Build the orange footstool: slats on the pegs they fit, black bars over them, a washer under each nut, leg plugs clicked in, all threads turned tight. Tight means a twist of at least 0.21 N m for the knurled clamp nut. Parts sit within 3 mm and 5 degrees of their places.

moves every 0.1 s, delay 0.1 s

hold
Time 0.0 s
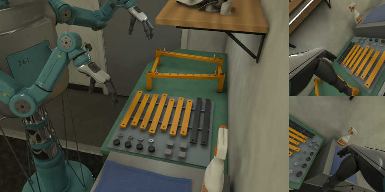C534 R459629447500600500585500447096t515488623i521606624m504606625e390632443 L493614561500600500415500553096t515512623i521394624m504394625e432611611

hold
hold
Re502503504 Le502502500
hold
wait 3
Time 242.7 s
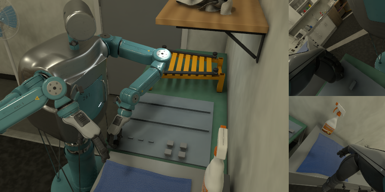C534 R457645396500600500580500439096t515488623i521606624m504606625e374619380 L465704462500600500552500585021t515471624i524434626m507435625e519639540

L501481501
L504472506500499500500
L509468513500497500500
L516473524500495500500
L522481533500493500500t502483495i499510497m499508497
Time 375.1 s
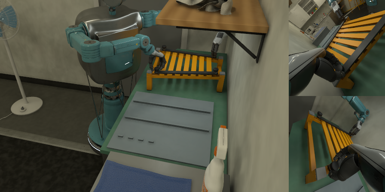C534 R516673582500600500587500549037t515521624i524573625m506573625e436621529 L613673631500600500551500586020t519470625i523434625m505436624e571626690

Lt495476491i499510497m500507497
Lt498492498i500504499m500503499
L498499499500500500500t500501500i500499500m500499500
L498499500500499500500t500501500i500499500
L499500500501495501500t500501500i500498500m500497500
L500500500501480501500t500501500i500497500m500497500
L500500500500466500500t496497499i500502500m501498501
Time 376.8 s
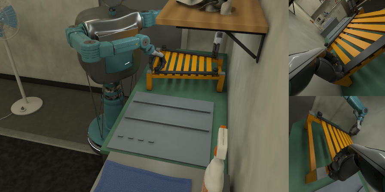C534 R516673582500600500587500549037t515521624i524573625m506573625e436621529 L613673631500600500536501593021t518471624i523434625m506435624e570627693

L499499499500515500500t498472489i499513496
Lt496472489m500510496
Li499514496
hold
R499498500 Lt497479493i499510497m500507497
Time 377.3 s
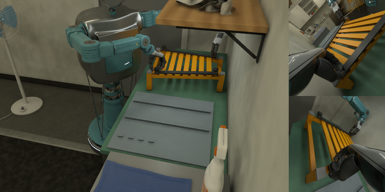C534 R516673582500600500587500549037t515521624i524573625m506573625e436621528 L613673631500600499551501586020t521470624i524434625m506436624e571626690

R499491500 L498499500501500500500t498493498i499503499m500502499
R499482499 Lt500501500i500499500m500499500
R495478492 L498499500500499500500t500501500i500499500m500499500
R490478484500501500500 L499499500500495500500t500501500i500498500m500498500
R483485474500503500500e475490491 L499500500500476500500t500501500i500497500m500498500
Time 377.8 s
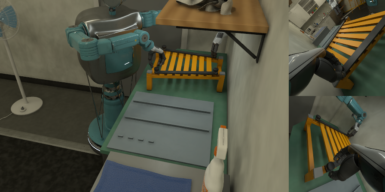C534 R514664579500600500587500549037t515521624i524573625m506573625e432618527 L613673630500600500548500588024t521473625i524433625m506435625e571626691

R478492467500504500500e467497488 L500500500500456500500t499506500i500494500m500494500
R475496463500504500500e463502488 L499499501500449500500t496507499m500493500
R475498461500505501500 L499499500500450500500i500497500
R476499460500505501500 L500499499499452499500t496503500m501497501
R476500461500504501500 L500500500499453499500t497500500
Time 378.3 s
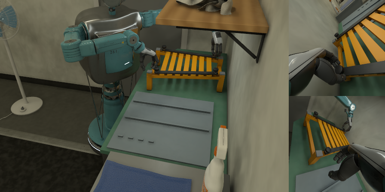C534 R501662559500600500591500541037t515521624i524573625m506573625e413618521 L613673631500600501465499594038t517480624i524427625m506427625e562628709

R475500460500504500500 L500497500499460500500
R473500457500505500500 L500491499499478500500
R471501455500505501500e464503500 L499485499
R471501454500505501500e466502502 L494478497
R471500454500506500500e470505503 L486478492
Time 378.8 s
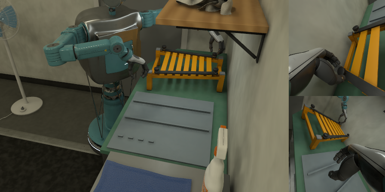C534 R487662535500600500594500533037t515521624i524573625m506573625e393621521 L612667630500600500434500575038t515480624i524427625m507427626e560627711

R471501454500506500500e472505504 L476486485500502500500
R471501454499505501500e477504504 L467495480500503500500
R471500454499505501500e478504505 L460499475500504500500
R471500454500505500500e481504505 L455499473500504501500
R471501454500505500500e486502504 L453499472500504501500
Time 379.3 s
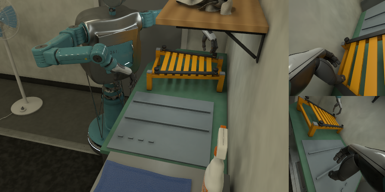C534 R471662510500600500597499524037t515521624i524573625m506573625e381624523 L593663619500600500438500578038t515480624i524427625m507427626e562627708

R471501454500505500500e490501503 L453500472500504500500
R471501454499506501500 L453500471500504500500
R471501454499506501500 L453499471500504501500
R471501455500505500500 L453499472500504501500
R473501457500505500500 L453500472500504501500e516490463
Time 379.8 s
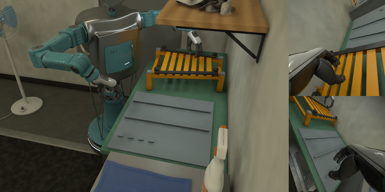C534 R457663488500600500599500515037t515521624i524573625m506573625e378625524 L571663605500600500443500582038t515480624i524427625m507427626e568625698

R476500462499505500500 L453500471500504500500
R480500468499504501500 L454499472500503500500
R485500475499503501500 L453500472500504501500
R489500482 L452499473500504501500
R493500488500501500500 L451499475500504500500e500488441
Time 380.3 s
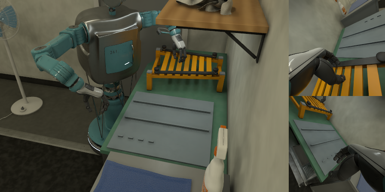C534 R445663470500600500600500508037t515521624i524573625m506573625e382625522 L543662588500600500449500586038t515480624i524427625m507427626e575619667

R495500493500501500500 L450499477500504500500e495487441
R498500496 L449499480500504500500e489488440
R499500497 L448499482500504500500e485488442
L448499483500504501500
L448500484500504501500
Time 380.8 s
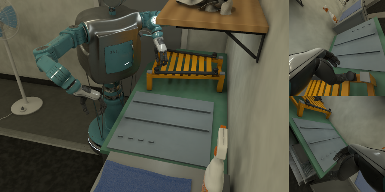C534 R444663467500600500600500507037t515521624i524573625m506573625e384625522 L515662577500600500455500589038t515480624i524427625m507427626e568612635

L448500485500504500500
L451500485499504500500
L456500487499503500500e468493462
L463500491500503501500e471495471
L470501494e478497479
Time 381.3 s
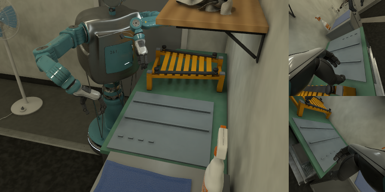C534 R444663467500600500600500507037t515521624i524573625m506573625e384625522 L490662570500600500461500592038t515480624i524427625m507427626e551609612

R500500500 L478502496
L486502497500501500500
L492502498
L496501499
L498500500
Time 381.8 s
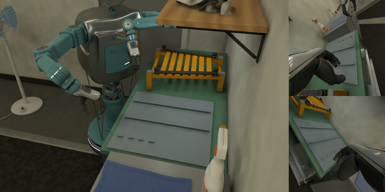C534 R444663467500600500600500507037t515521624i524573625m506573625e384625522 L483663568500600501462499593038t515480624i524427625m507427626e545609606

L499500500
hold
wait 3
R501500499
hold
hold
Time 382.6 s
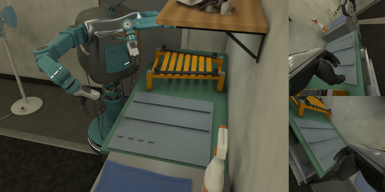C534 R444663467500600500600500507037t515521624i524573625m506573625e385625522 L483663568500600500462500593038t515480624i524427625m507427626e545609606

hold
B500500501
B500500507
B500501516
B500502525
B500503533
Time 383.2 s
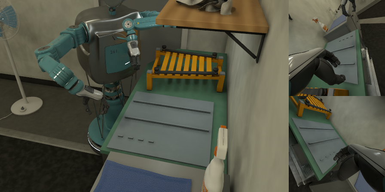C534 R450663468500600500599500511037t515521624i524573625m506573625e391625520 L485663570500600500459500591038t515480624i524427625m507427626e547609611

B499504541
B499504549
B499505556
B499505562
B498506567
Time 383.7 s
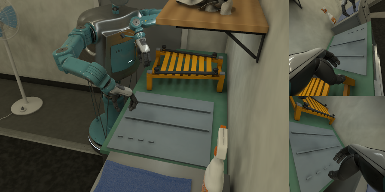C534 R485663475500600500596500529037t515521624i524573625m506573625e419625515 L501663582500600500443500582038t515480624i524427625m507427626e554609636

R500500500 B498506572
B498506575
B499506577
B499507578
B498507578
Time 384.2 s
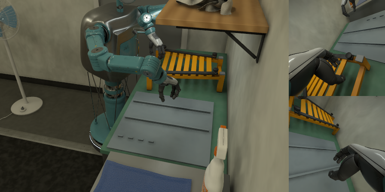C534 R535663498500600500583500555037t515521624i524573625m506573625e461625518 L519663605500600500422500562038t515480624i524427625m507427626e555609673

B498507578
B498506576
B498506572
B499506568
B499505564
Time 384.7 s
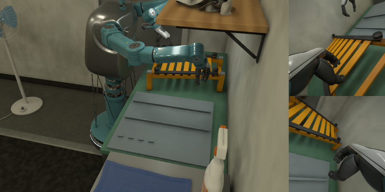C534 R573663532500600500566500575037t515521624i524573625m506573625e493625530 L530663631500600500408500539038t515480624i524427625m507427626e547609702

B499505558
B499504551
B499504544
B499503536
B500502527
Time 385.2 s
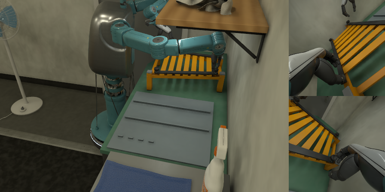C534 R598663569500600500547500588037t515521624i524573625m506573625e521625549 L533663655500600500401500517038t515480624i524427625m507427626e533609729

B500502519
B500501510
hold
hold
hold
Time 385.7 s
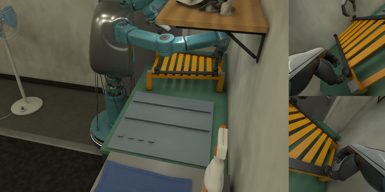C534 R602663577500600500542500591037t515521624i524573625m506573625e525625552 L533663660500600500401500512038t515480624i524427625m507427626e530609733

hold
hold
hold
R499507498 L500507499
R497514498500501500500 L500514498500501500500
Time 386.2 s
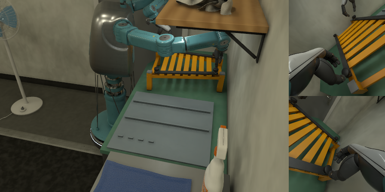C534 R602663577500600500542500591037t515521624i524573625m506573625e525625552 L533663660500600500401500512038t515480624i524427625m507427626e530610733

R498517498 L500518498
R498516498500501500500t500502500i500498500m500498500 L500516499500501500500t500498500i500502500m500503500
R499513499t500504500i500496500m500496500 L500513500t500496500i500504500m500506500
R499510500t500504500m500496500 L500509500t500496500i500504500
Rt500504500i500496500m500496500 L500505500t500496500i500504500m500506500
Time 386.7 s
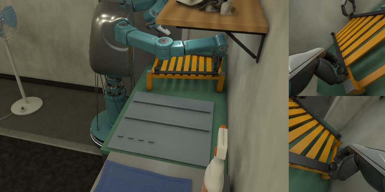C534 R601671576500600500544500590032t515523624i524570625m506571625e523629550 L533671660499600500401499514032t515477624i524430625m507430626e531614732

R500501500500504500500t500504500i500496500m500496500 L500502500500504500500t500497500i500504500m500506500
R500500499499522500500t500504500m500496500 L500500500500521500500t500502500i500504500m500506500
R500501500499540501500t500499500i500496500m500496500 L500500500499539500500i500504500m500506499e492502541
R500500501501546500500t501500500i500501500m500501500 L500500501499547500500i500504500m500500499
R500500500501546499500t501509498i499497499m500496498e480491485 L499500500500547500500i500504500
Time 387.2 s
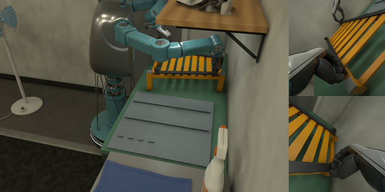C534 R601672576499600499575501566025t515526624i524566625m506566625e515628542 L533672660500600500413500550026t516477624i524435625m507438626e529616746

R500500499500545499500t502522494i499493498m500491497 L498500499500545500500t500491499i500504499m500505498e489501529
R499499500501543499500t503530489i498486496m499487495 L498500500500543500500t501480495i499509497m499511496e491497520
R500498501501542499500t504527490e506501504 L500500501499542501500t502471491i498514495m499516494
R501498501500542500500t504527490i498485496m499487495 L500499501499542501500m499516493
R501498501500542500500 L500499501500541500500t502474491i498515495m499516493e504521497
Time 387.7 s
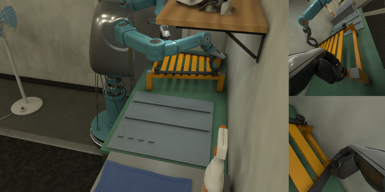C534 R601672576500600500600500492020t514530624i524565625m506564624e514626542 L533672659500600500477500597020t516472624i524436625m506438625e525617755

R501498501500542500500 L500499501500542500500m499516493e508535489
R501498500500547500500 L500499501501547500500
R501498500500553500500e533494533 L500499501501553500500
R501498500500556500500t506528489 L500499501501556501500
R501498500499555501500 L500499502501555501500
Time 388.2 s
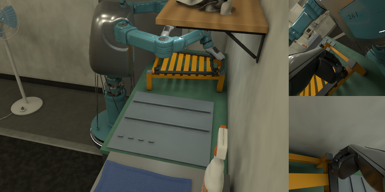C534 R601672576500600501558500418019t513529624i524564625m506563624e528625555 L533672659501600500560500580020t516472624i525436625m506438625e530630742

R500498500499536501500 L500498502501536500500
R500498500500514500500 L500498502501514500500
R500498500500503500500
hold
Rt506523492i498489496m500491496 Lt501479493i497512496m499513494
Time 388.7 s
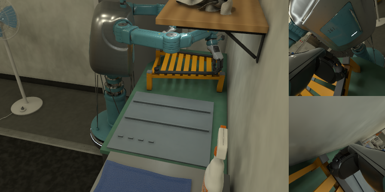C534 R601672576501600500519500402019t513529624i524564625m506563624e534626563 L533672659500600499587501548020t516472624i525436625m506438625e532632734

R501498500500499501500t502509498i499496499m500496499 L500499502501499500500t500492498i499505499m500505498
R501498500500495501500t500499500i500501500m500501500 L500499502501496500500t500501500i500499500m500499500
R501499499501479500500t500499500i500501500m500501500e488495482 L500499501501479499500t500501500i501499500
R501499500501460500500t500499500i500502500m500502500 L500499501501459499500t500502500i500498500m500499500
R499500500501448501500t500499500i500502500m500502500 L499499501501448500500t501502500i500498500m500499500e489491543
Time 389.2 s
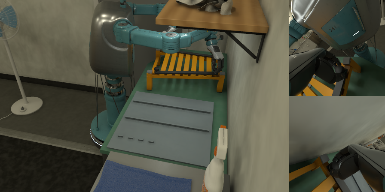C534 R602672576501600500539499408024t513525625i524565625m506565625e529624556 L533672659501600500575500566024t516474624i525434626m506436626e530631741

R499500500500444501500t500498500i500504500m500504500 L499500501500445501500t501504500i500496500m500497500
R500499500500448500500t500498499 L500500501500448501500m500497499
R500500500501453500500t500498499i500502500 L499499501499453501500t500501500i500498500
R499501500501455501500m500500499e479500483 L499499500499456500500m500497500
R500500499501455500500t501500500m501500500 L499500500500456500500t499499500m500498500e500503500
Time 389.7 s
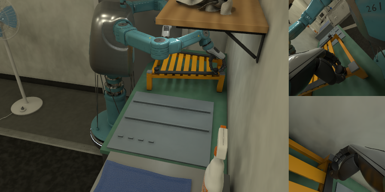C534 R601672576500600500597500477031t513523624i524569625m506569625e514626542 L533672660500600500492500600032t516477624i525430626m506432625e525622755

R500499499501455500500m500501500 L499500500500455500500t499499500i499500500e505525491
R501500499501455500500m500501501 L501500499499454500500e508523482
R501500499500455500500t501501501 L501499499499454500500
R501500499500455500500t501503500i499496500m500496500 L500500499500454500500t500497501i500505500m500505500
R500500499501453500500t501504500i499495500m500495500 L500500500501453500500t500496501i500506500
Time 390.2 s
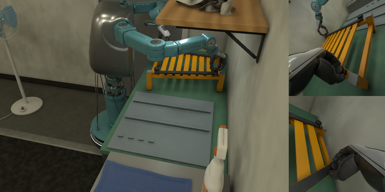C534 R601672576499600499583501556030t514524624i524569625m506569625e515627543 L532672659500600499421500561031t515476624i524430626m506430625e530629745

R500500500501458499500t501505500m500495500 L500500500501458500500t500496500i500506500m500505500e510484458
R500500501500491499500i500501500m500501500 L500500501501491500500i500506500m500501500e502482491
R500500500499527500500t500504499i500497499m500498499 L500500501501527499500t500493498i499503499m500503498
R499500500499544500500t501515496i499491498m500493497 L499500502500544500500t502482495i499507498m499508497e489509542
R500500501500546500500t502524491i498485495m500486494 L500500501500547500500t502472490i498512495m499513494
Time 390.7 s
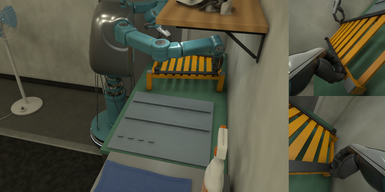C534 R601672576499600499574501568024t515528624i524567625m506566625e515628542 L532672659500600500413500549024t516473624i524436626m507434625e530626745

R500499501501545499500t503527490i498485495m500485494 L500500500500546500500t502471489i498515494m499515494
R500499500501545499500t503528489i498485495 L501499500500545500500t501472489
R500499500501545500500t504527490 L501499501500545500500
R500499501500546500500 L501499501500546500500t500472490
R500499501500547500500 L501499500500547501500
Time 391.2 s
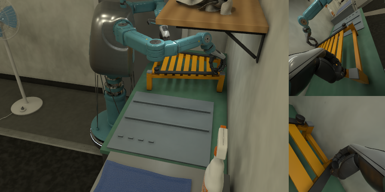C534 R601672576500600500600500491020t514529624i525564625m507565625e514626542 L532673659500600501478499597020t518471624i524437625m506435625e526629755

R501499500500549500500 L501499500500549501500
R501499500500552500500 L501499500500552500500
R501499500500555500500t503517495i498492498m499491497e535496536 L501499500500556500500t499483495i498509498m500509497
R501499500500557501500t501503500i500499500m500499500 L501499499500557501500t500497499i500502499m500502499
R501499500499540501500t501500500i500501500m500501500 L500499499500540501500t500501500i500499500m500499500
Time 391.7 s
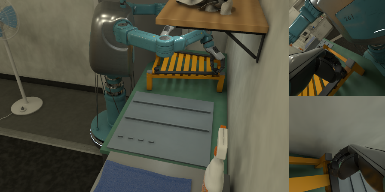C534 R601672576501600501550500414021t513528624i525564625m507564625e530625558 L532672660501600501566499575021t517471624i524436625m506435625e531635739

R500499500499497500500t501500500i500502500m500502500 L500499499500497500500t500501500i500499500m500499500
R499499500500460500500t501500500i500503500m500502500e477497471 L500499500500461500500t499502500i500499500m500498500e492495533
R499500500500446501500t501499499i500504500m500503500 L500499500500446500500t499502500i500498500m500498500
R499501500500445501500 L500499500500445500500t500503499i500498499m500497499
R500501499501448501500t500499499 L500500499499449500500t500502500m500498500
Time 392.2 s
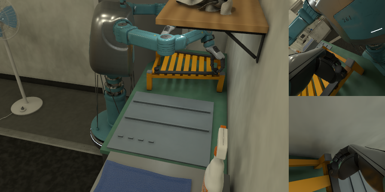C534 R601672576500600499577499436027t514525624i525567625m507568625e521625547 L533672660500600501535499594027t517474624i525433625m506432625e527631751

R500500499501451500500 L499500500499452500500m500501500
R499500500501452500500e480500484 L499500500499454500500i500499500m500501500e497500506
R500500499501452500500 L500499500499454500500t499500500i499499501e502516495
R501500499501453500500t501503501i499496500m500495500 L501500499499453500500t498495500i499502501m501504500
R501500499501454500500 L501500499499453500500i499503501
